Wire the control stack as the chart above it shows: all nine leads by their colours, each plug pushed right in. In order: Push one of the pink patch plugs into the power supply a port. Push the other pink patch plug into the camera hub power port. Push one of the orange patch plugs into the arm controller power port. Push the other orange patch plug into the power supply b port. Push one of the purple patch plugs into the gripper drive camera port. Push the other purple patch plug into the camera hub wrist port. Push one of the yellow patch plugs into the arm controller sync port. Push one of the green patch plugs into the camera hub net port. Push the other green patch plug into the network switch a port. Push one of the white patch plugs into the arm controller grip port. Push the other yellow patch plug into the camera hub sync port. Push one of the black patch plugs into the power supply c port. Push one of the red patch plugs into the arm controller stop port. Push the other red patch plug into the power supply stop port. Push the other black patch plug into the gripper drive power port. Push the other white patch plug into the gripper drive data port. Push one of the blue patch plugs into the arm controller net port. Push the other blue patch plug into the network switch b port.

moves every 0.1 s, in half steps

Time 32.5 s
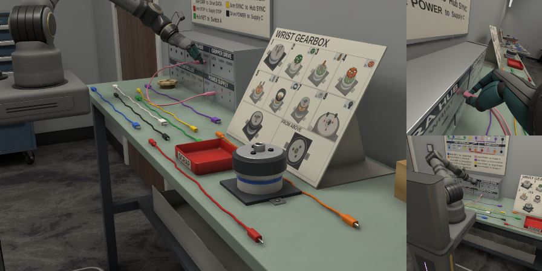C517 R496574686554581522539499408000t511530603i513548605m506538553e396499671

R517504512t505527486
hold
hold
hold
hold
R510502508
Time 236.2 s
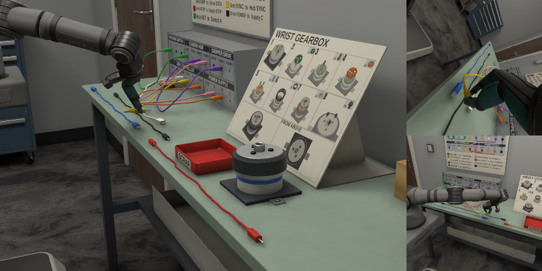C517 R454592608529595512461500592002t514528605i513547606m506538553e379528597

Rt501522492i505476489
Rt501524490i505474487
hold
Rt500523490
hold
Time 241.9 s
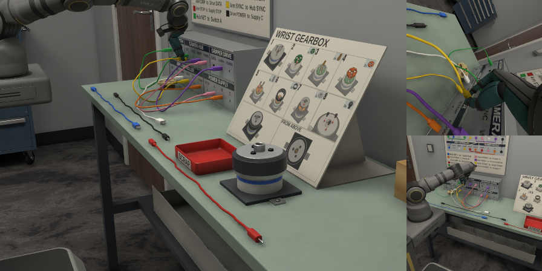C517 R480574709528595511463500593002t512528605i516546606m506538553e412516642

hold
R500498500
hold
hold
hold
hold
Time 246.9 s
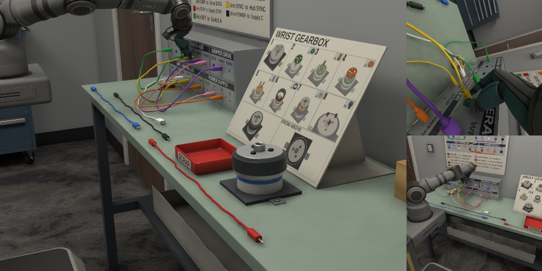C517 R486574712538591516461500592006t513525605i514548606m506538553e414519644

R498492499t500496499i499507499m500500501
R488476495t500494500i499509499m500500502
R477458489t500497500i500507500m500499506
R454446480500502500500t500501500i500503500m500499503
R438446474500506500500m500499505
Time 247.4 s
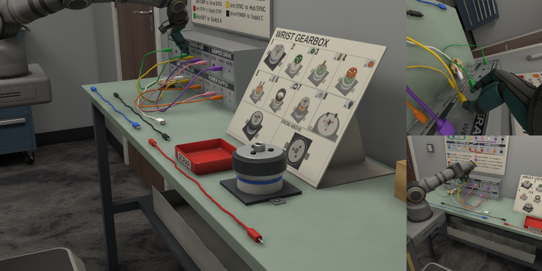C517 R482568711538591516461501592013t513521604i513556605m506537557e411513640

R434460475500520502500m500500505
R444476481500532502500
R457490486501540504500
R467496489500542502500
R473500492500542502500
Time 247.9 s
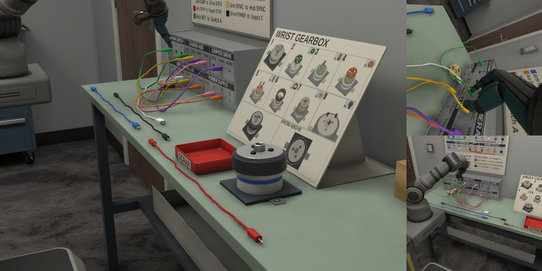C517 R470562706540591506484500599012t513522604i513556605m506537562e399496631

R476502493500542502500
R478504495502542501500
R480504494502544501500
R480504494502542501500
R482504494500542502500
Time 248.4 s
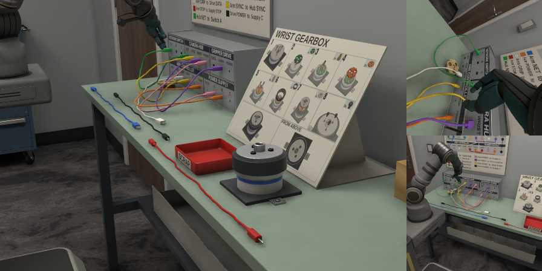C517 R465563704539592494519499598012t513522604i513556605m506537562e389484638

R482506494500542500500
R483506496500544500500
R483504496500544500500
R483502496500542500500
R486500495502538500500
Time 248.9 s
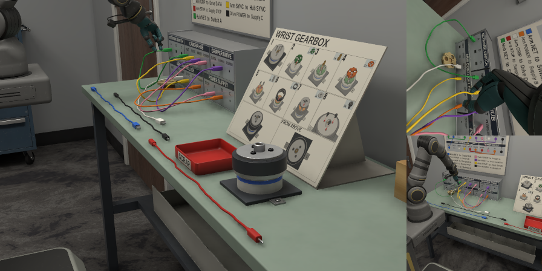C517 R460565703534592482551498586012t513522604i513556605m506537562e379475655

R493502496502536500500
R495504497500534500500
R493502498500534500500
R489500496500534500500
R488502493500536500500e455510568
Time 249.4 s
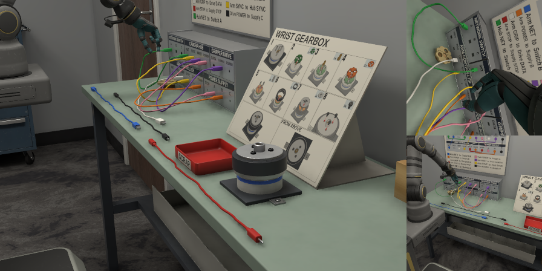C517 R458565702528593475573497569012t513522604i513556605m506537562e369474671

R486504493500540498500e453516571
R486504493500542498500e454522573
R486502493500544498500
R484500494500536498500
R484500494500526498500
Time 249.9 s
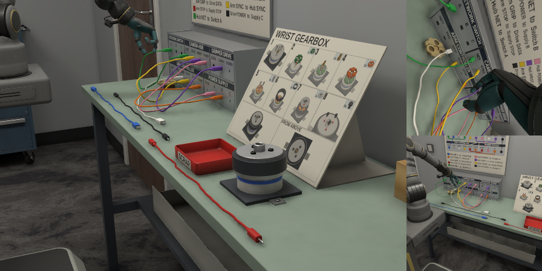C517 R454566701519593468590496542012t513522604i513556605m506537562e359479686

R488500495500514500500
hold
R499500496500502500500
hold
hold
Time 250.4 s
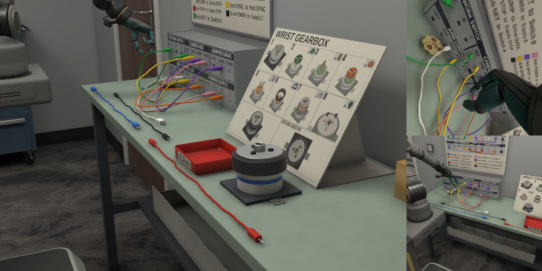C517 R452566700517593467593496536012t513522604i513556605m506537562e356480689

hold
B501495500
R502500500 B504483500
B507469500
B510457500
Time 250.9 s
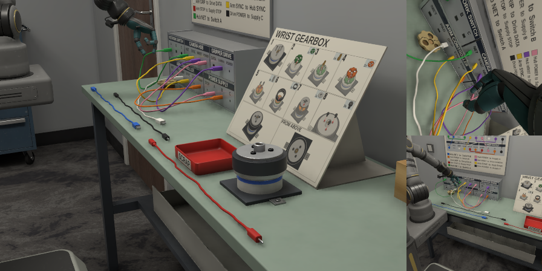C517 R455566695518593466593496536012t513522604i513556605m506537562e360480683

B512447500
B514441501
B514438501
B514440500
R500500500 B513444500
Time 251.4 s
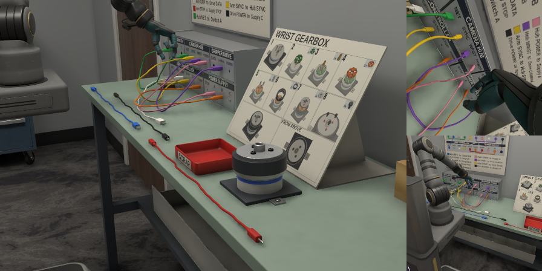C517 R473566669517593467593496537012t513522604i513556605m506537562e378480658

B511452500
B508463500
B506477500
hold
hold
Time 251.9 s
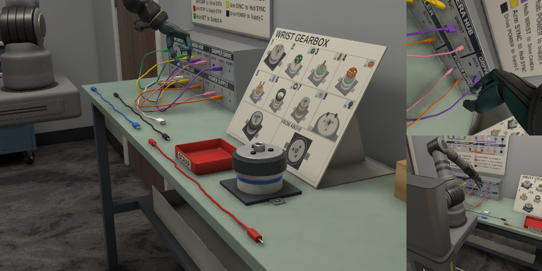C517 R484566655517593467593496537012t513522604i513556605m506537562e388480645

hold
hold
hold
hold
R504500493
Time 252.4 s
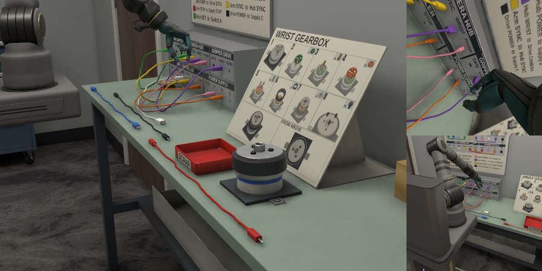C517 R483566656517593467593496537012t513522604i513556605m506537562e388480645

R522502464
R541504431
R551504405
R550504398
R542504393
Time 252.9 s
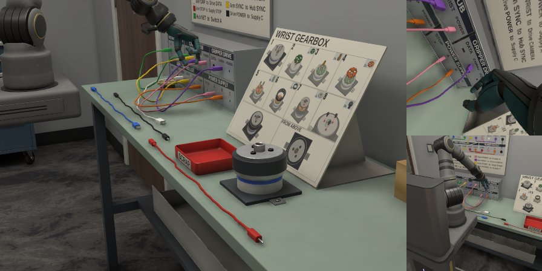C517 R491567641517593467593496537012t513522604i513556605m506537562e397477638

R537504390
R531504390
R524504387
R509512383
R495520384500502500500
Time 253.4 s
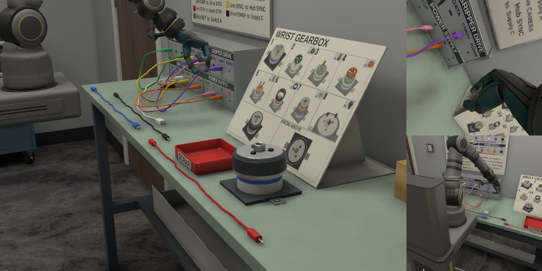C517 R497569616517593467593496537012t513522604i513556605m506537562e406475622

R481528404
R474534426
R470536443
R469540446
R460556438
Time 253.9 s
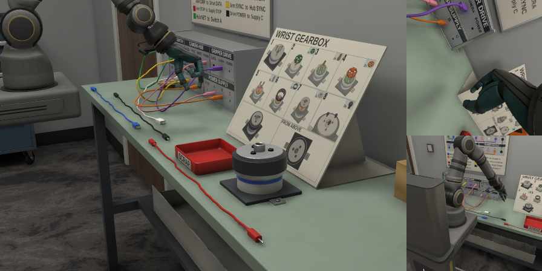C517 R491576598517593466593496536012t513522604i513556605m506537562e409475613

R451572432
R442564438
R439544451
R437526460
R440520465
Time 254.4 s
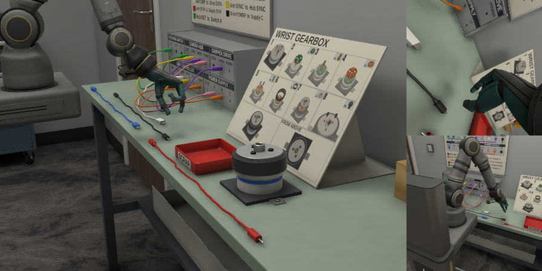C517 R478589586517593466593496536012t513522604i513556605m506537562e414477610

R461512474
R483506488
hold
hold
hold
R499524504500498502500
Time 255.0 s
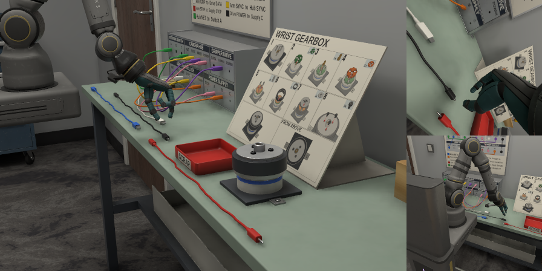C517 R473590582517593466593496536012t513522604i513556605m506537562e414477609

R496548509
R496562511500496500500
R498556511
R499544506
R499534502
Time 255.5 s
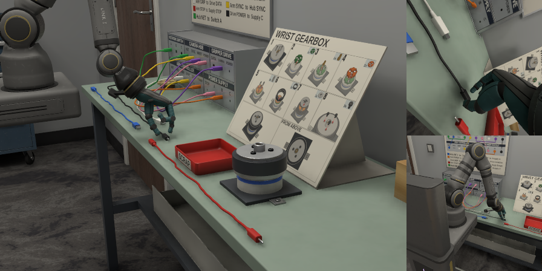C517 R472602584517593467592496538012t513522604i513556605m506537562e425485610

R500520500
hold
hold
hold
Rt501504500i500495500
hold
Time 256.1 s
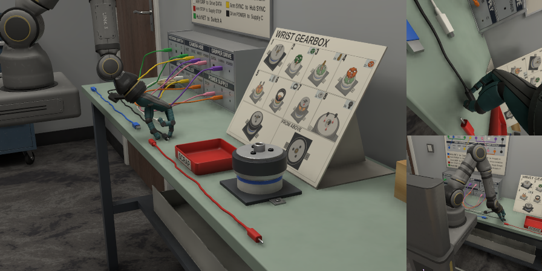C517 R472604584517593467593496538010t512523604i513554606m506537562e427487611

R501504498i500495500
Rt501504500i501494500
Rt501504500i501494500
Rt501505500i501494500
Rt501505500i501494499
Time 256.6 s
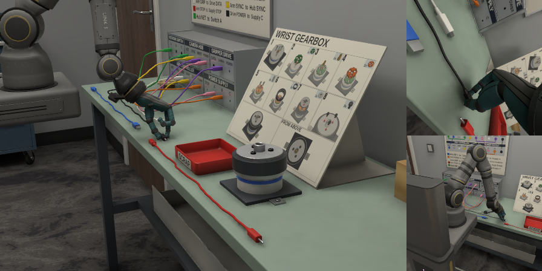C517 R472604584518593467592496538004t511525605i514548606m506537562e427487611

Rt502505499i501494498
Rt502514495i502486494m500500498
Rt504523491i504478489m500500497
R502498500t504525489i504478488
R502490500t505525490i505478489m500500497
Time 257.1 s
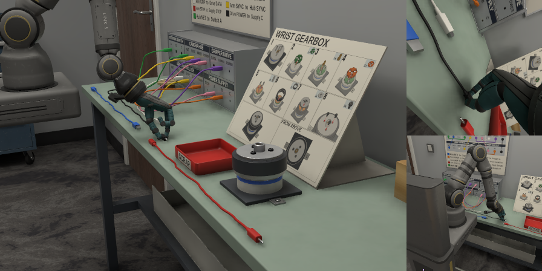C517 R472604584517593467592496538001t511527604i514545605m506537559e427487611

R500474500t504522492i503480491
R500458498t504514496i502487495m500500497
R500458498t504511497i502489496
Rm500500497
hold
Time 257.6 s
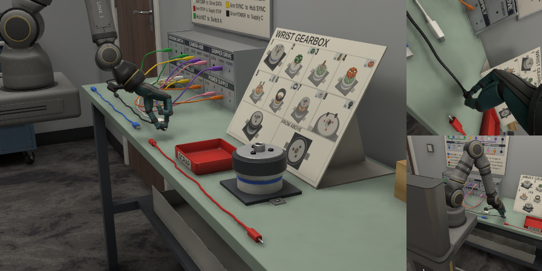C517 R472597584518593467592496538002t512527604i515546606m506537555e420481610

Rm500500498
hold
hold
R509490519500484500500m500501499
R517484535500468502500
R524478548500458502500
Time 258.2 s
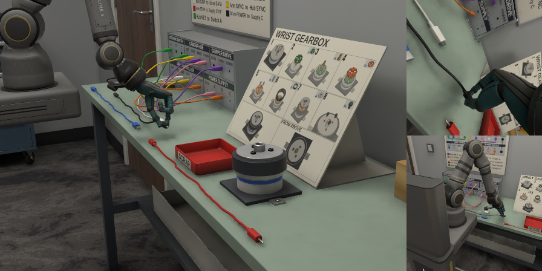C517 R474595587520593468589496546003t512527604i515546606m506538553e419480609

R524478548500458502500
R524478550500458502500
R522480548500458502500
R520484551500456502500
R518486551500456502500
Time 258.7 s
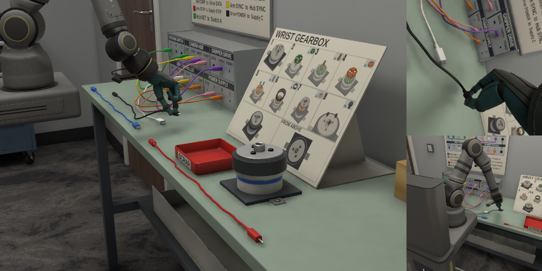C517 R479591599528593477568498573003t512527604i515546606m506538553e417479608

R518486551500458502500
R516488552500458502500
R515492554500458500500
R513494554500458500500
R511496555500458502500
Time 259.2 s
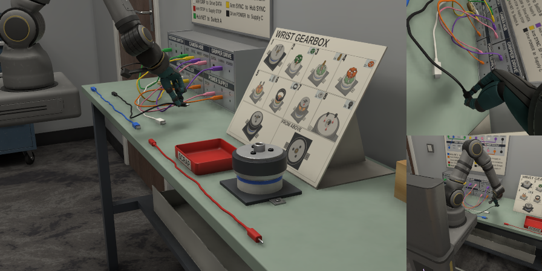C517 R483588611534593487540499592003t512527604i515546606m506538553e418480609

R511496555500456502500
R515498552500456502500
R518500549500458500500
R521504544500458500500
R523508538500458500500
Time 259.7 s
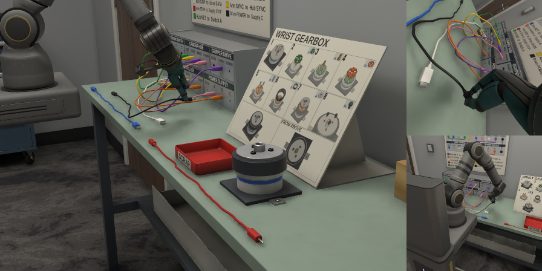C517 R486588624535593499506499600003t512527604i515546606m506538553e423483612

R528512530499458502500t503512496
R531514527499458502500t503515495i501487494
R536518528500458500500t504517494i502484493
R538522532500460500500t504519493i504482492
R542526539500470500500t504521492i504480491
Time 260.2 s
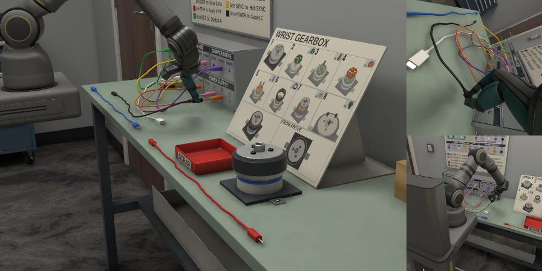C517 R494592631533594510473500596002t512527604i514546606m506538553e433493614

R544526547500480500500t504523491i505478489
R543520543t504524490i505477488
R539512534
R532506523
R526502514
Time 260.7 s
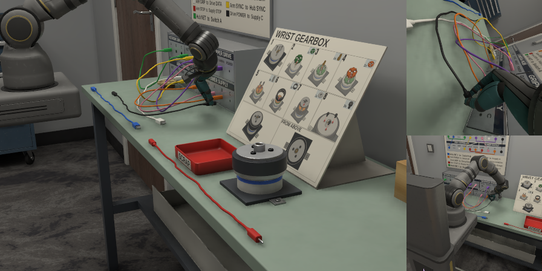C517 R503596640531594513464500593002t512527604i514546605m506538553e439503617

R518500508t503521492i504480490
R514500505t502514495i502486494m500500499
Rt502511497i502489496
hold
hold
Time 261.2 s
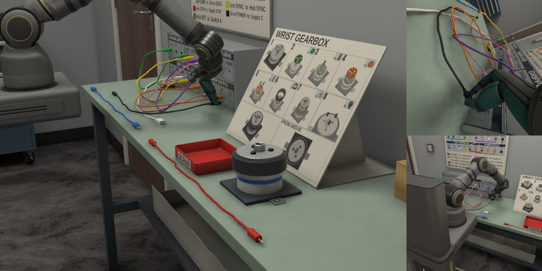C517 R506597641532594513464500593003t512527604i514546606m506538552e440506618

hold
hold
R507498502500500498500
R514498505
R518500508501500496500
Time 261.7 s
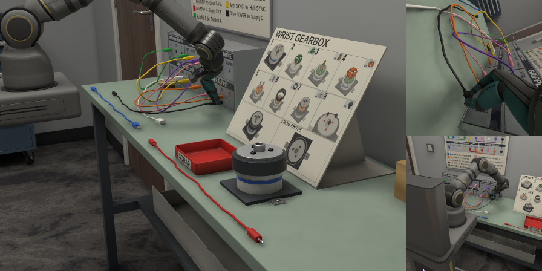C517 R507596642533594512464500593003t512527605i514546606m506538552e440506618

R516500508
R512498505501500496500
hold
hold
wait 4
R503502503502500500500
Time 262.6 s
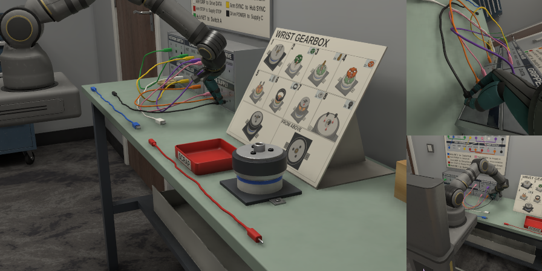C517 R509596643535593513464500593003t512527605i514546606m506538552e441507618

R508502506
R510502506501500498500
R512500505
R511500504
R511498504
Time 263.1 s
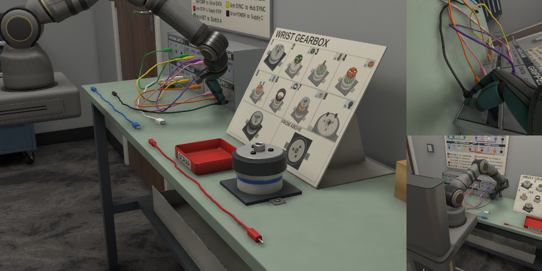C517 R511597644536592514464500593003t513527605i514546606m506538552e442509618

R509498502t501512496
Rt500514495i502486494m500500501
Rt500517494i502484493
Rt501519493i504481491
Rt501521492i501479490
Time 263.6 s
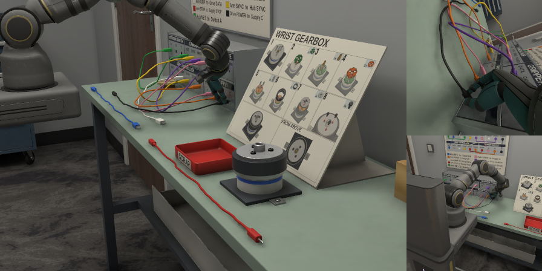C517 R512597644536592513465500594002t513527604i519545606m506538553e442510618

R500500502t501523490i498478488
R507500502t503529486i504472483
R511500504t504530485i505470482
R515500505t504530485
R520498506
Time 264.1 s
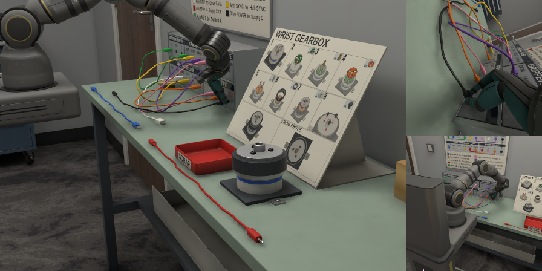C517 R513597644535593514464500593001t513528604i514546606m506538553e442511618

R522498505
R526498506
R521500503
hold
R515502503
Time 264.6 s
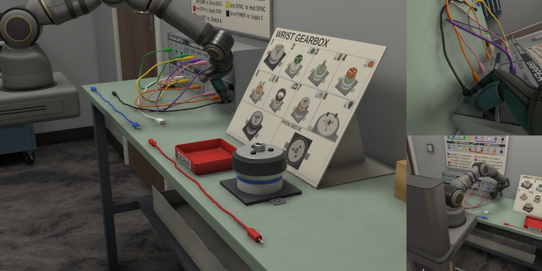C517 R515596645535593514464500593001t516529604i514547606m506538553e443513618

hold
hold
R502502500
R491502498
R491502498
hold
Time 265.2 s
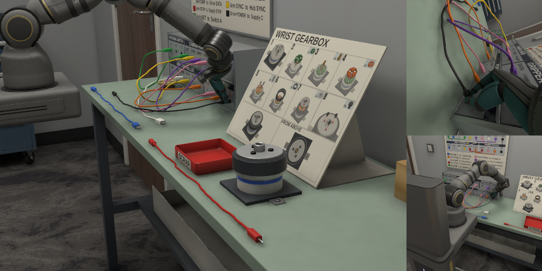C517 R514597645536592514464500593001t513529604i513547606m506538553e443511619

R496500499t503523490i505474486m500500499
hold
Rt504526488i506471484
Rt505530485i507469481
hold
Rt503523490i505476487
R500500500t501508498i502491497
Rt500499500i500501500
